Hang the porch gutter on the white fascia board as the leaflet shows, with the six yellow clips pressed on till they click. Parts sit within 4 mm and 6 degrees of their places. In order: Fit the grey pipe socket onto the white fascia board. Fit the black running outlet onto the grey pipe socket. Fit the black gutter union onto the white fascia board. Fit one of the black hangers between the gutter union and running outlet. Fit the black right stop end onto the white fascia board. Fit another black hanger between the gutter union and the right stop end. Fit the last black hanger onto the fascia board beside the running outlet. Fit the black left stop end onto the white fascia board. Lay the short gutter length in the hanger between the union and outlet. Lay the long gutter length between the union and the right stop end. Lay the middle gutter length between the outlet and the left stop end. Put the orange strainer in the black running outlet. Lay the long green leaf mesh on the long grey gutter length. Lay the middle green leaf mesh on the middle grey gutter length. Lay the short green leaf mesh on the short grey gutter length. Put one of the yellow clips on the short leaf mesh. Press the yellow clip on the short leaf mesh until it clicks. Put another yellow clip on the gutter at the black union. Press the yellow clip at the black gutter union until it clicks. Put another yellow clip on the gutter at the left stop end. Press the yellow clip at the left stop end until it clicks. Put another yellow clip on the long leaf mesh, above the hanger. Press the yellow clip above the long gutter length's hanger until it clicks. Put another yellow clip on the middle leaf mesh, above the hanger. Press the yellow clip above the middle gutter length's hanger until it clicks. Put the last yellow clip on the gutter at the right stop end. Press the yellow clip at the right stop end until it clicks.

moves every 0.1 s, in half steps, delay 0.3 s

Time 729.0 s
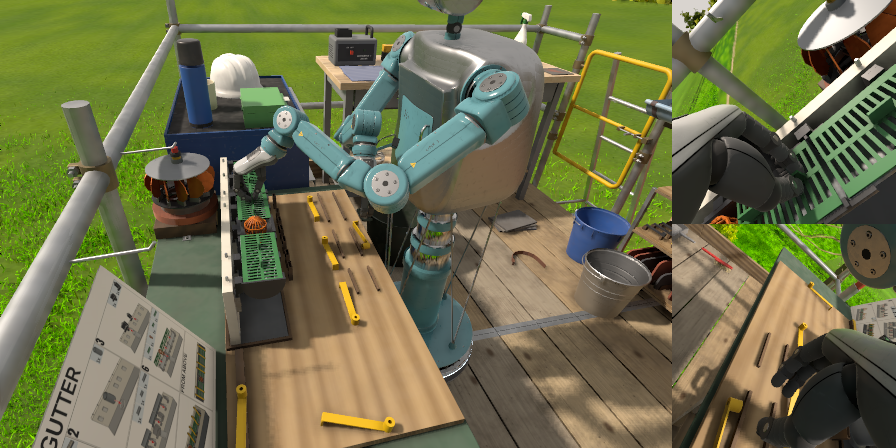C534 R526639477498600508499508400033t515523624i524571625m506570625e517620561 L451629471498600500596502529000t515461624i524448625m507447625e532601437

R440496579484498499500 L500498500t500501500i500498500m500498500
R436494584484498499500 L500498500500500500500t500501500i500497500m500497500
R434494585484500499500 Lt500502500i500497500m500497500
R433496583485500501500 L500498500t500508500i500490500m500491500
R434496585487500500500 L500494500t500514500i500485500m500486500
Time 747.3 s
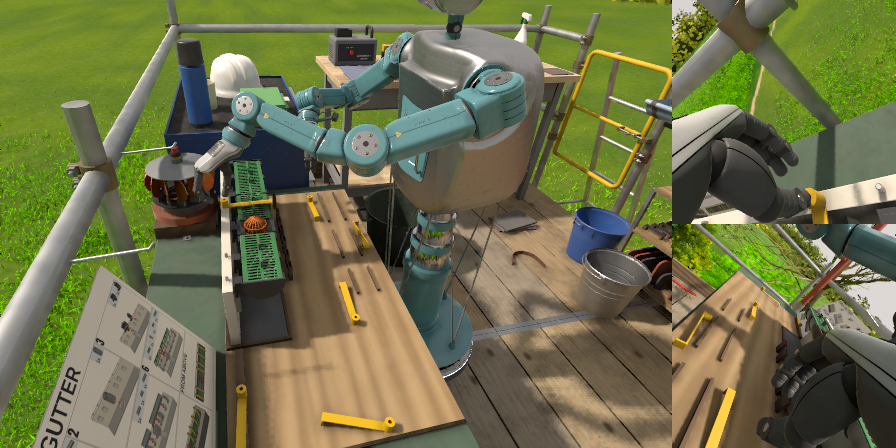C534 R486635528500597475499475403033t515523624i524571625m506570625e520605623 L433621457501600500579500562025t516473625i524434625m507434625e520585447

R526500401519500502500 L504456498499512503500
R530498391521502501500 L517438490497520504500
R531498388522502500500 L536430478494528507500e520504431
R533498387521500503500 L555440467495532509500
R531500388521500503500 L571458459495534509500
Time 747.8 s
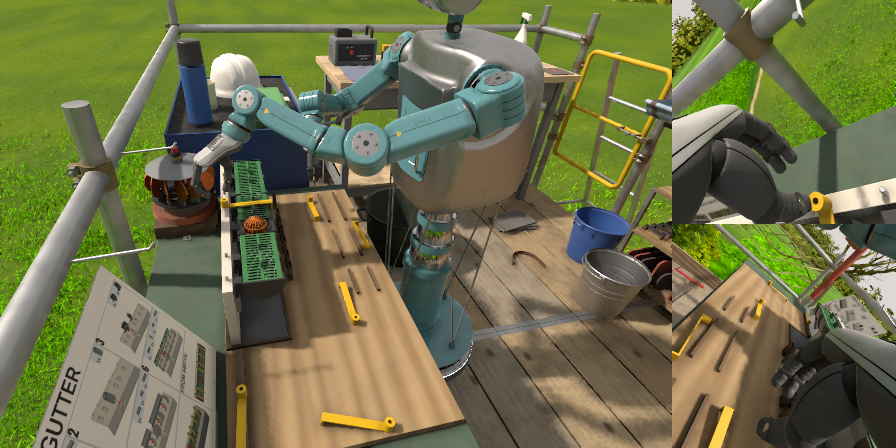C534 R489635514499599484500484401033t515523624i524571625m506570625e514611609 L433615457499600499581501559032t515477625i524430625m507430625e520584446

R530500395521500501500 L580476453497536508500
R528500405518500500500 L585490451497536508500
R524498420514500502500 L586502448498534510500
R517498439510500502500 L586508448498534510500
R511500462507500501500 L584514449500534509500
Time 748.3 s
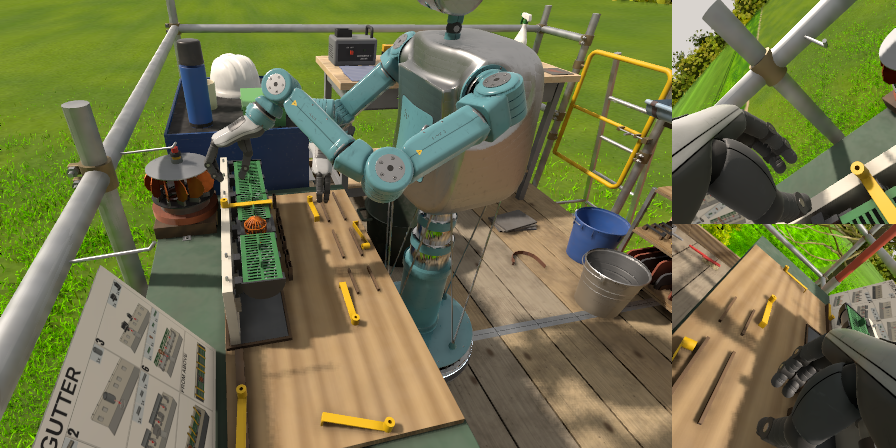C534 R497635485498600505499505400033t515523624i524571625m506570625e504612574 L447602448490599496594510533033t515477625i524430625m507430625e531589424

R506500484 L583518452500534509500
L580520453502534508500
L571520458502530508500e616480445
L556516464501524506500
L544512472502518504500
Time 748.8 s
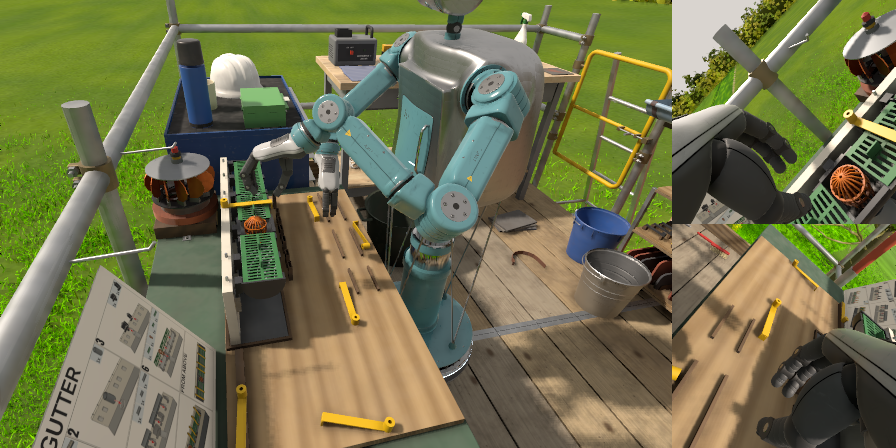C534 R501635472497599514499514401033t515523624i524571625m506570625e504607556 L469604435480598499598520503033t515477625i524430625m507430625e558595403

L527508483502512504500
L512504492
hold
hold
B500501500
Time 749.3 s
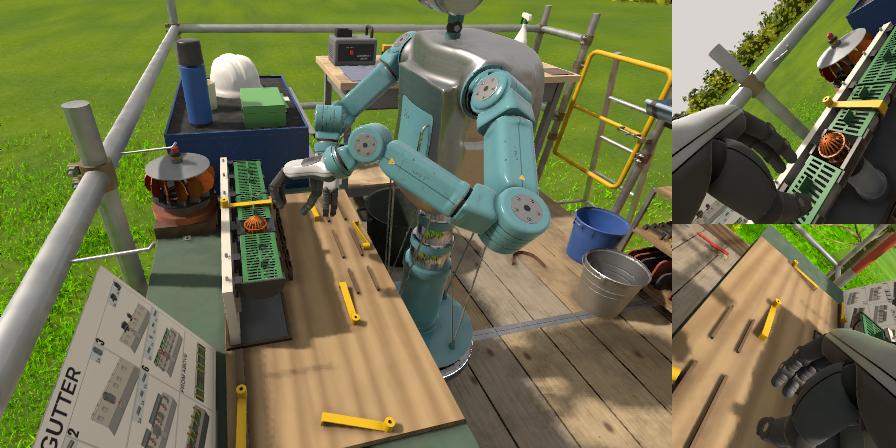C534 R501635472497599514499514401033t515523624i524571625m506570625e504607557 L483607427474597505595526483033t515477625i524430625m507430625e581590393

B500507500
B500517500
B500529500
B500541500
B501550500
B501556500
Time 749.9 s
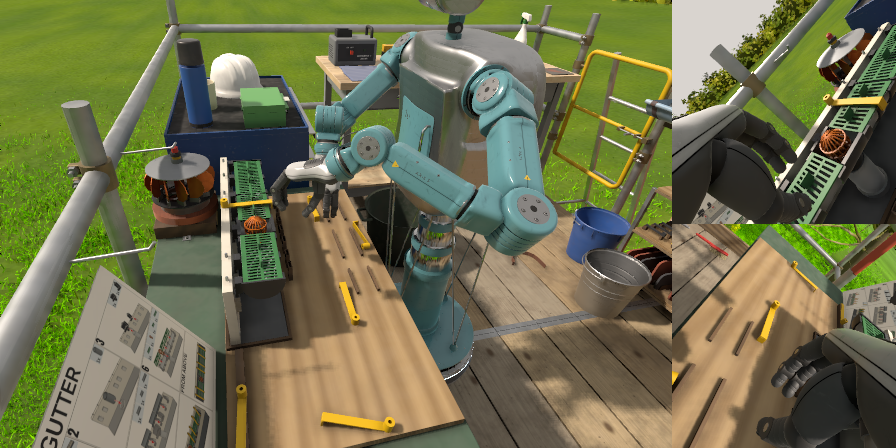C534 R502635469497599513499513401033t515523624i524571625m506570625e505607553 L484607424474597505595526482033t515477625i524430625m507430625e583590389

B501560501
B500562501
B500562500
B500559500
B501553500
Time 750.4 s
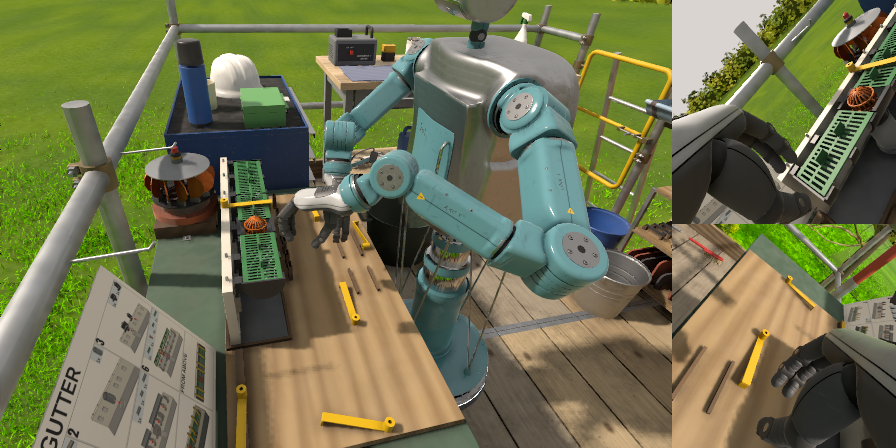C534 R509635441497599513499513401033t515523624i524571625m506570625e512607526 L491608396474597505595526483033t515477625i524430625m507430625e590590362

B501546500
L499500503 B500537500
B500526500
B500514500
hold
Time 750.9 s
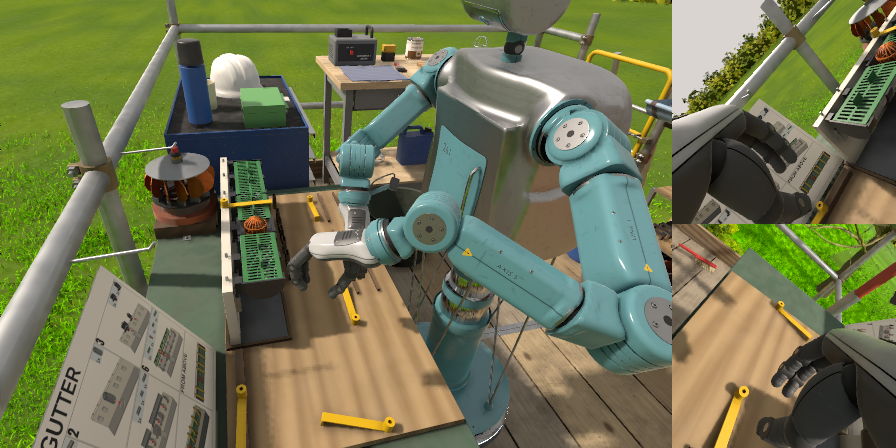C534 R517635410497599514499514401033t515523624i524571625m506570625e520607496 L499608365474597505595526483033t515477625i524430625m507430625e598590332

hold
hold
hold
hold
hold
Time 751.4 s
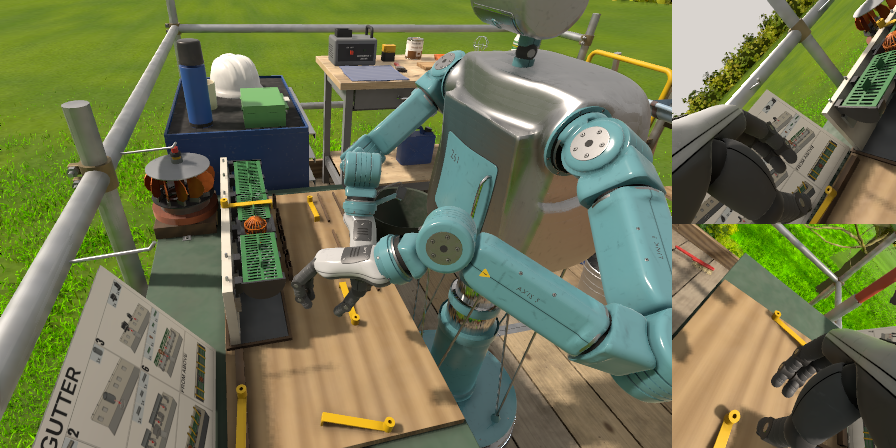C534 R519635404497599514499514401033t515523624i524571625m506570625e522607488 L501608358474597505595526483033t515477625i524430625m507430625e600590324

hold
R498528501 Lt500497500i500501500
R498558501 Lt501493499i499503500m500502500
R497576504 Lt500497500i500503500
R499576503 Lt500496499
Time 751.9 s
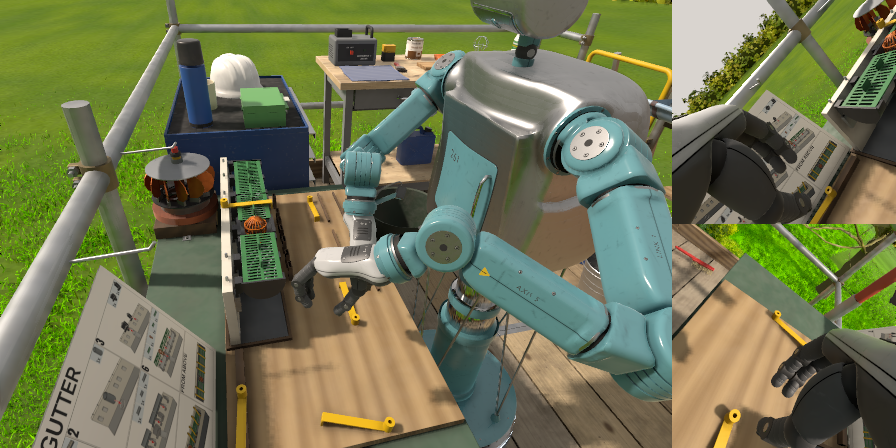C534 R519635404497599513499513401033t515523624i524571625m506570625e522607489 L501608358474597505595526483033t515477625i524430625m507430625e600590324

R500562500 Lt500501500m500502500
R500544500 Lt500501500m500501500
R500522500
hold
hold
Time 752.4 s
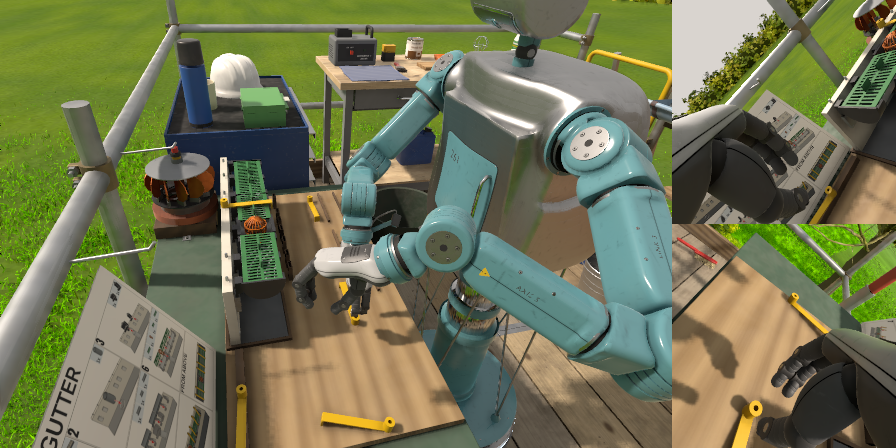C534 R519653404498599514499514401033t515523624i524571625m506570625e526613491 L501608358474597505595526483025t515472624i524433625m507432625e600590324

hold
R498514501497500499500
R497530499
R498538501
R500536500
R500530500
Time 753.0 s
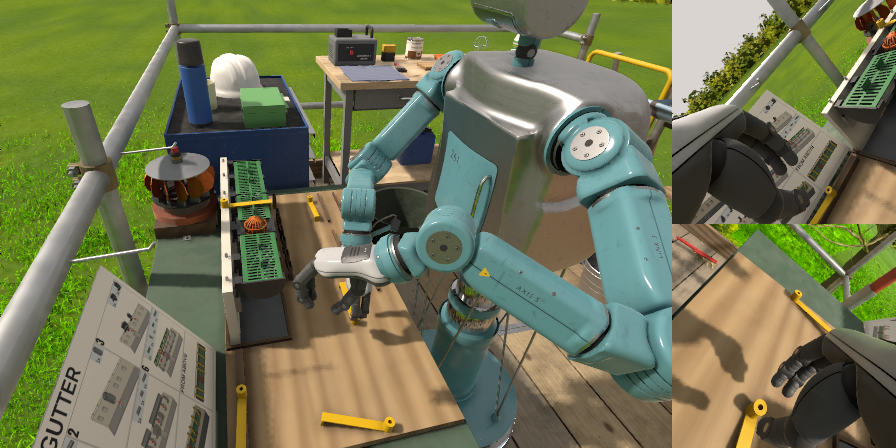C534 R519656404498599513499513401033t515523624i524571625m506570625e527614492 L501608358474597505595526483026t515473624i524433625m507432625e600590324

R500524500
hold
R500504500
hold
hold
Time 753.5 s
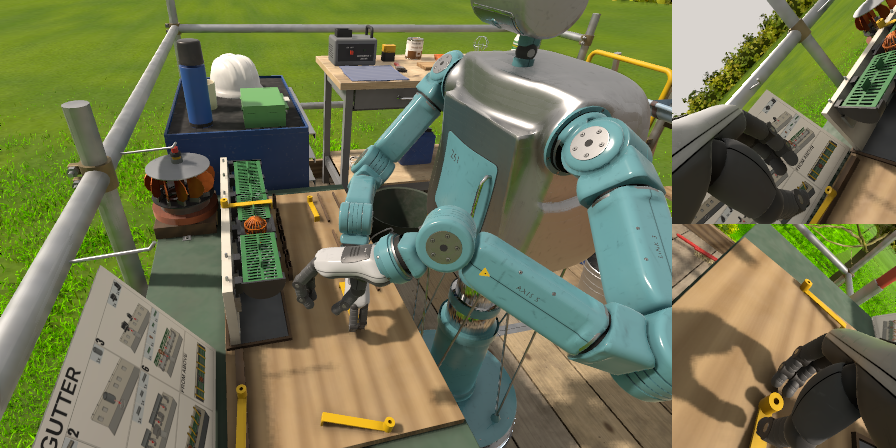C534 R518664404498599512499512401033t515523624i524571625m506570625e530616492 L501608358474597505595526483026t515473624i524433625m507432625e600590324

R500502500t500505500i500495500m500495500
hold
Ri500495500m500495500
R502500499t500504500i500495500m500495500
Rt500504500i500495500m500495500
Rt500504500i500495500m500495500
Rt500504500i500495500m500495500
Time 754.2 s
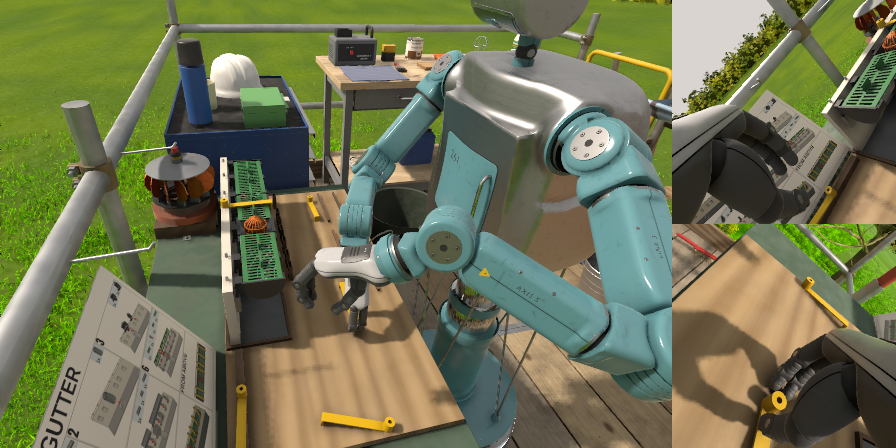C534 R518665404498599512499512401024t515527624i524566625m506566625e530616492 L501608358474597505595526483026t515473624i524433625m507432625e600590324

Rt500504500i500495500m500495500
Rt500499500i500495500m500499500
Ri500494500
Rt500507498i499498499m500496498
Rt501513497i499497498m500494498
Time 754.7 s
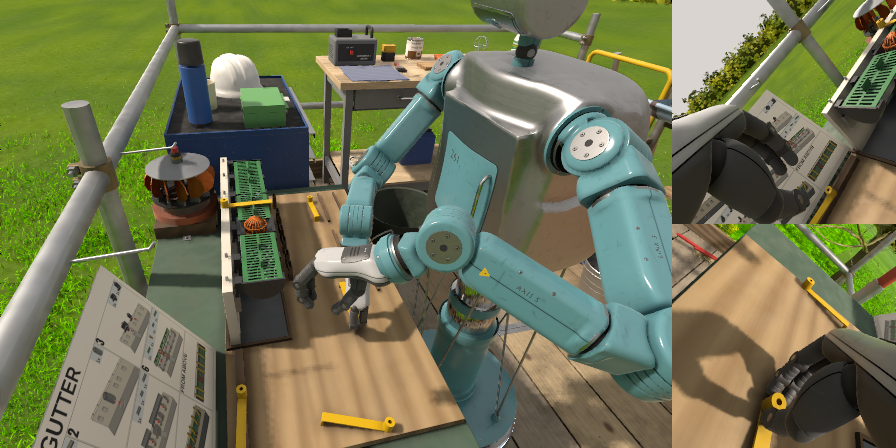C534 R519665404498599512499512401012t515532625i524559626m507559626e530616492 L501608358474597505595526483026t515473624i524433625m507432625e600590324

Rt501510498i499500499m500496499
Rt501509498i499497499
Rt501510497i499495498m499494497
R499488507499504498500 L496502500499502498500
R497466517497510499500 L487506500496504497500
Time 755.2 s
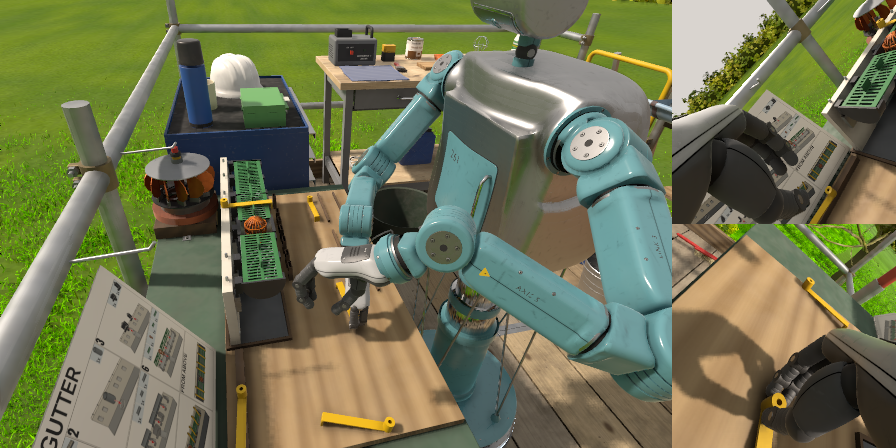C534 R519665404498599512499512401010t515533624i524557625m507558626e530616492 L501608358474597505595526483026t515473624i524433625m507432625e600590324

R492450539498518501500 L479514501495508498500
R487442566498528501500 L476522505494512496500
R480440585497536499500t502511497 L476528505493512494500
R473442588497538499500t502513496i498494498m500494497 L475534508491514495500
R463444586497538499500t502514496m500493497 L472536507489516496500
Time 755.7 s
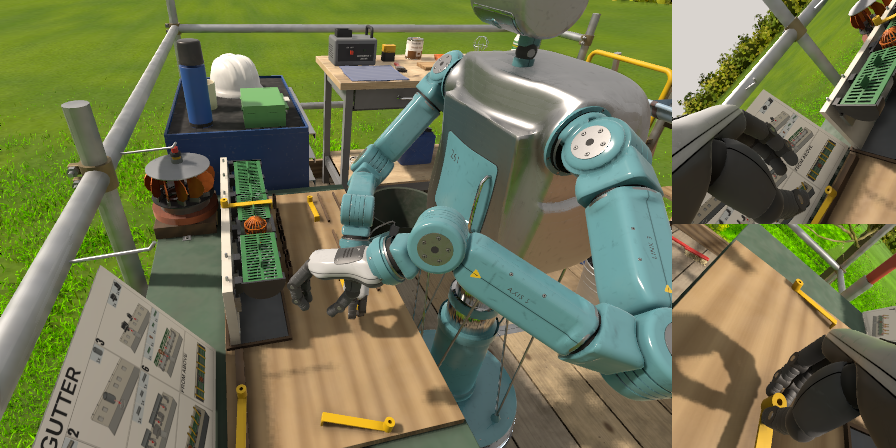C534 R518659408499599511492511401009t515533624i524557625m506558625e529617497 L499609358476597504595524479026t515473624i524433625m507432625e597591325

R455446583499538498500t502515495i498493498 L468534502488516494500
R447450580500538500500 L466532498488514494500
R439454578498538501500t501515495 L463530497489514496500
R432454572498538501500 L463528497489516496500
R426456568498538501500t501512496i499493497 L463526496489516496500
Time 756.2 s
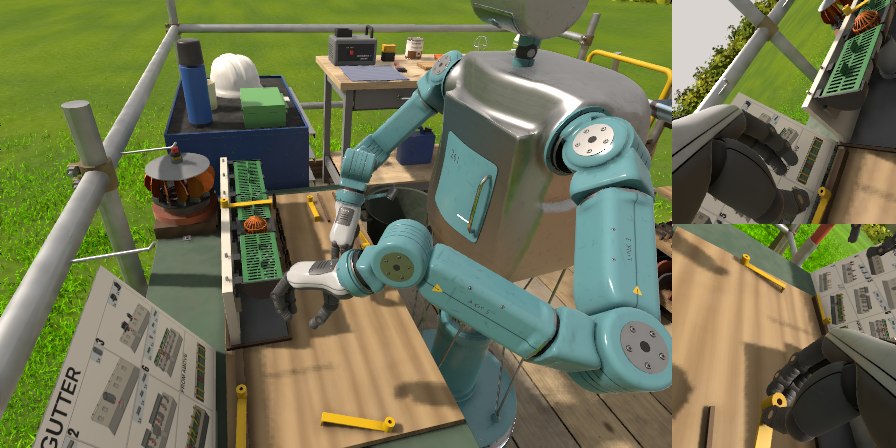C534 R510644430502600508460508409009t515534624i524557625m506558625e528617516 L492618359481598498592518465026t515473624i524433625m507432625e589594329

R421460562498536501500t501510497i499494498m499494497 L463526496489514496500
R417464557499536503500i499495498 L462526494489514496500
R413466555499538503500t501510497 L462526494490516498500
R409466550499538503500m500495498 L463526496488516499500
R407468546499538503500 L464528495488514499500
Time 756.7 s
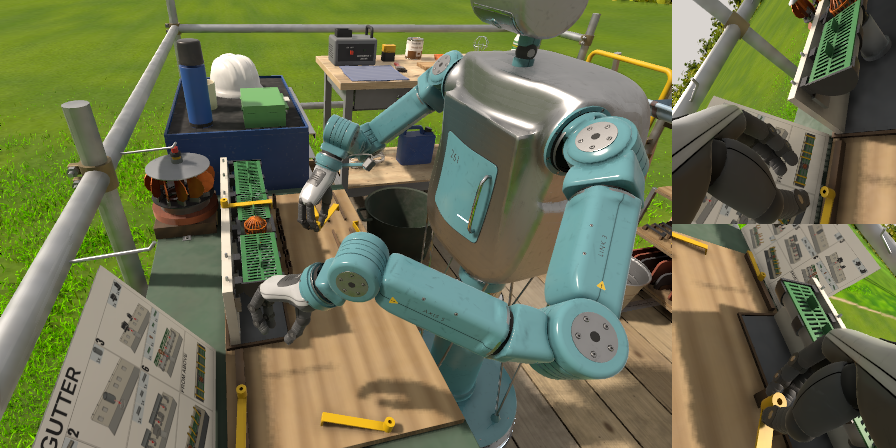C534 R492632449504600504431506428009t515534624i524557625m506558625e526612528 L482625358484598491587510451026t515473624i524433625m507432625e578595334

R406470545499538503500 L464530495488514499500
R404474541497538504500t501511497i499494498m500494498 L469530495488514499500
R402476540498536505500 L474532497488514499500
R402478536500536504500t501512496m500493497 L476530496491512500500
R401480534499538503500t501514495i498493497 L481530498491512500500
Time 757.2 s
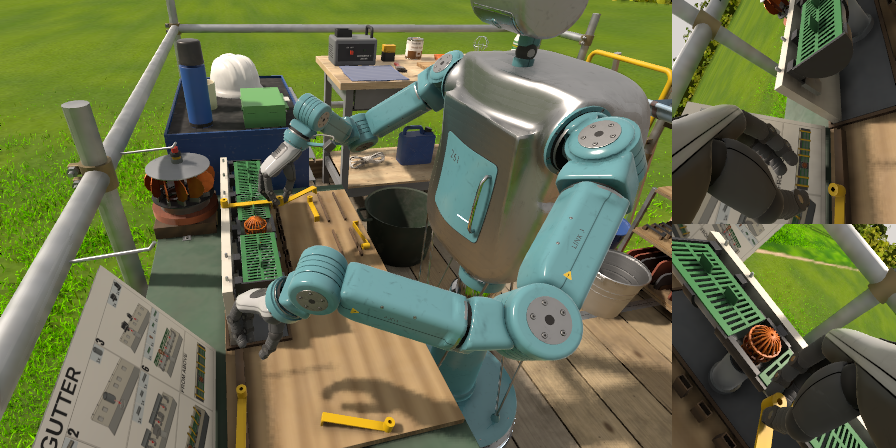C534 R468623462504600502410504456009t515534624i524557625m506558625e521606529 L472633357484597484579503439026t515473624i524433625m507432625e567595340

R405488532499536503500t501515495m500492496 L488528499493510499500
R412496529500532504500 L493524499494508501500
R434506520500524504500 L496520500494508501500
R465518510502514504500 L497520499496506500500
R486522504502506504500e500500500 L500514500497504499500
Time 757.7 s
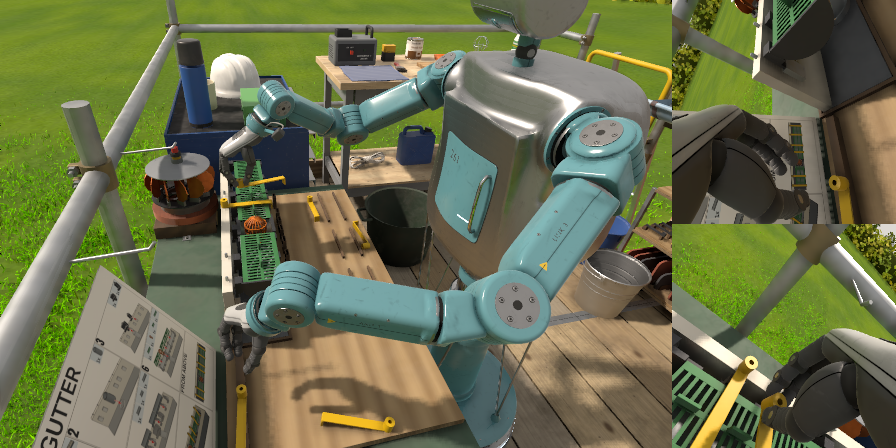C534 R442618472502600499401502489008t515534624i524557625m506557625e513598522 L467641356483596477571496430026t515473624i524433625m507432625e561594345

hold
hold
R499502498500500500500 L500500500
hold
R500500500
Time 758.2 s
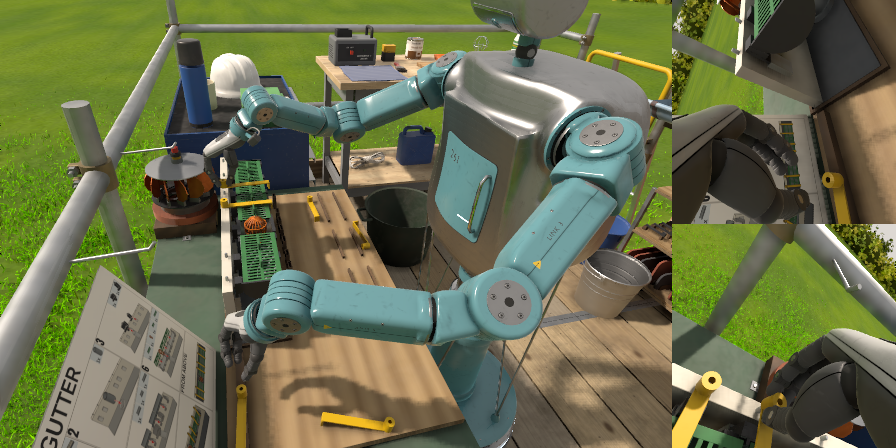C534 R432621475500600500400500501008t515534624i524557625m507557625e511595519 L466645355482595475568494427026t515473624i524433625m507432625e560595347

R502500499500502500500
R501502497506508499500
R500506496513514498500
R500508496509512500500
R499510498
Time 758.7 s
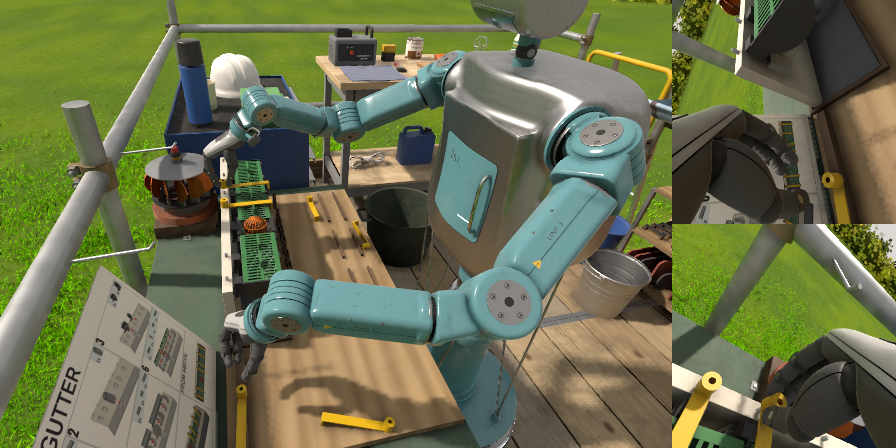C534 R432621475500600500400500502008t515534624i524557625m507557625e511596519 L466645355482595475568494427026t515473624i524433625m507432625e560595347

R500512500
R500512500499500498500
R500512500
R502512499
R502510499
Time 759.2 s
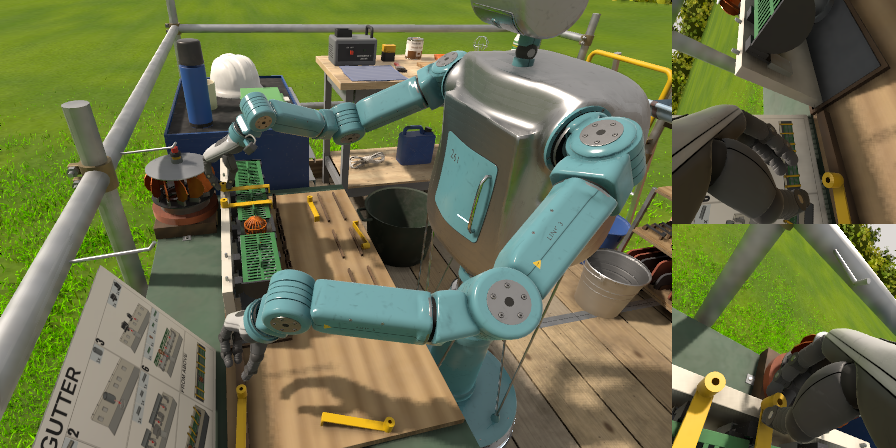C534 R432623475500600505400499509008t515534624i524557625m507557625e511595516 L466645356482595475568494427026t515473624i524433625m507432625e560595347

hold
hold
hold
Rt501508498i499496499m499495498
R502498499t500501500i500499500m500499500
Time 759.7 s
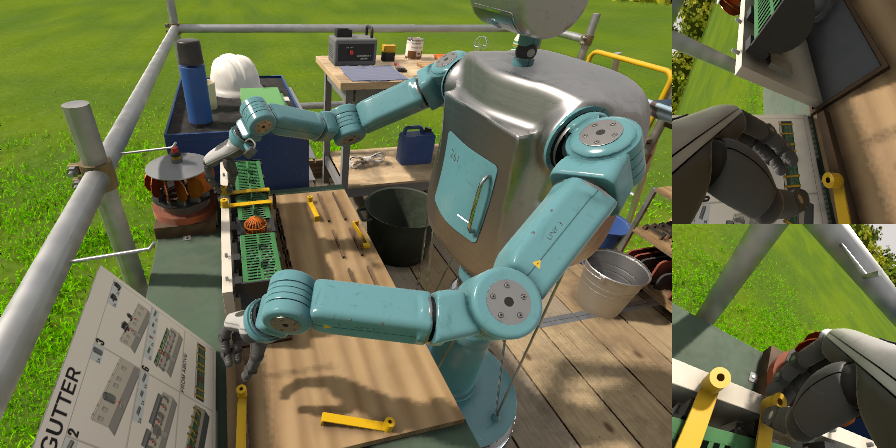C534 R432626475501600505400500509008t515534624i524557625m507558625e511596516 L466645356482595475568494427026t515473624i524433625m507432625e560595347

Rt500499500i500501500m500501500
Rt500498500i500501500m500501500
Rt500498500i500502500m500502500
R502498499t500497500i500502500m500502500
R500494500t500495500i500508500m500508499
